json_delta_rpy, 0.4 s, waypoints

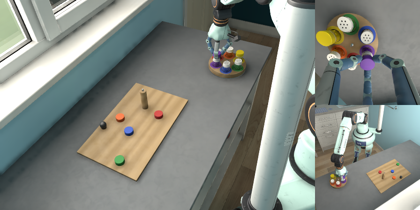R 618 -26 96, 1 0 -100, 8 100 0, 29, tips 0 -23 146, 19 11 146, -20 12 146. Base. Camera -308 482 854, 68 -16 -72, -29 -96 -6

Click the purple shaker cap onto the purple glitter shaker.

{"arm": {"position": {"x": 0.7, "y": -0.6, "z": -9.9}, "grip": 0.10, "thumb": {"thumb_x": 0.0, "thumb_y": 11.3, "thumb_z": -5.0}, "index": {"index_x": -15.9, "index_y": -9.1, "index_z": -8.1}, "middle": {"middle_x": 15.8, "middle_y": -9.5, "middle_z": -8.1}}, "base": {"forward": -0.1, "left": -0.2, "turn_left": 0.0}}
